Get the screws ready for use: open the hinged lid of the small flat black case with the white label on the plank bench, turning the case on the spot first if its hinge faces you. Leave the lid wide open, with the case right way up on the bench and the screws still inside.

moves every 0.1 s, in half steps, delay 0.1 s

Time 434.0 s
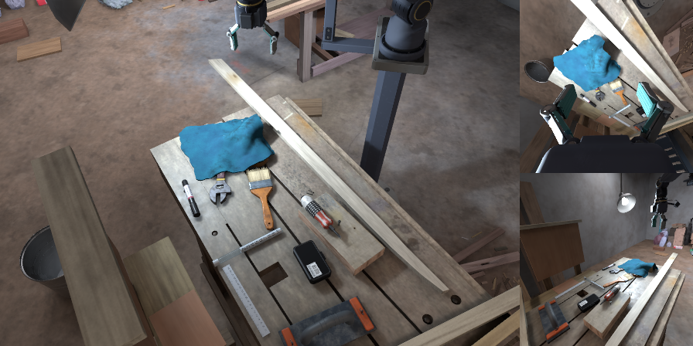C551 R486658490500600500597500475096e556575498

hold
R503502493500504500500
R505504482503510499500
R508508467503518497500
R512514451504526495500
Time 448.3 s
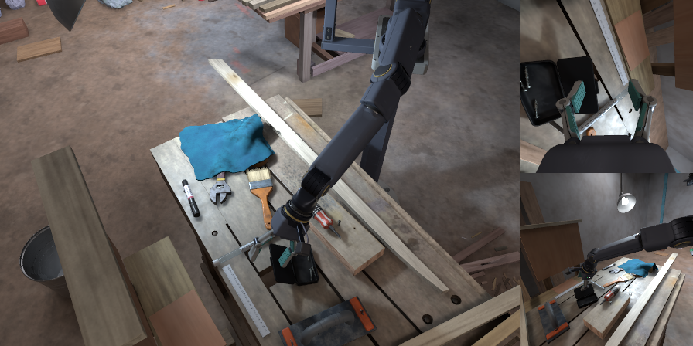C551 R491717365451580466416446493072e565650439

R538438512
R546428515
R542436514
R530452511e541458499
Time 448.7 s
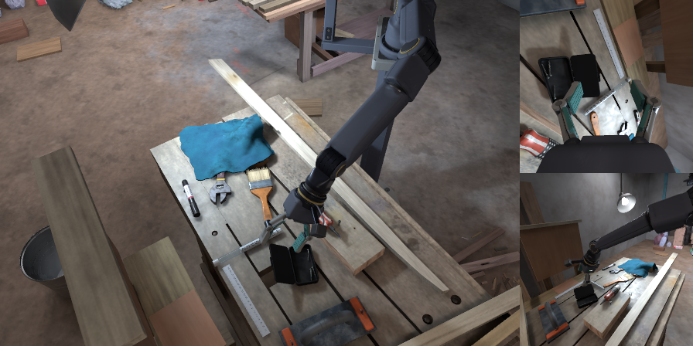C551 R500703368451580465416446494082e577633436

R515476506e524484499
R504492501e507498498
hold
hold
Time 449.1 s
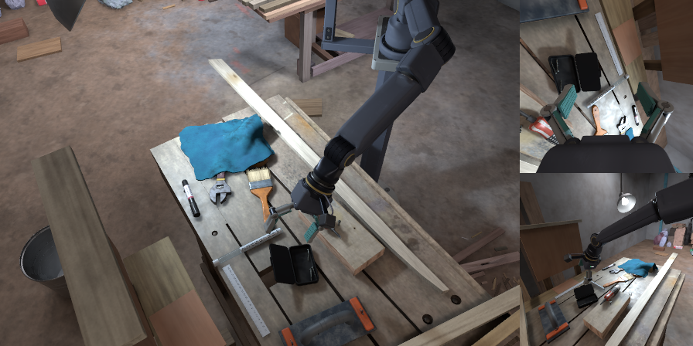C551 R503698369451580465416446493096e582627436

hold
hold
hold
hold
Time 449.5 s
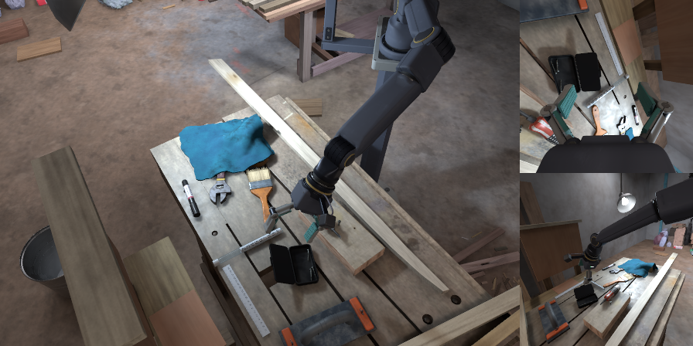C551 R503698369451580466416446493096e582627436

hold
hold
hold
hold
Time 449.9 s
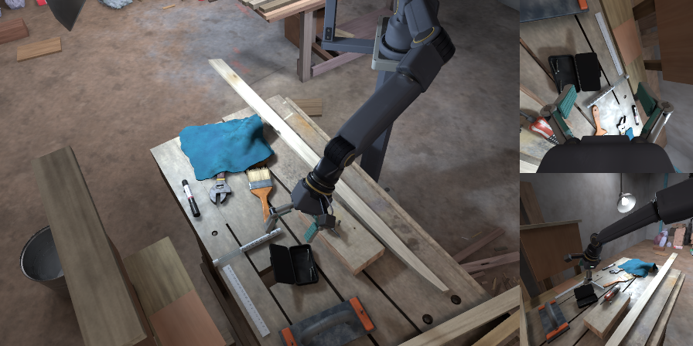C551 R503698369451580466416446493096e582627436

done
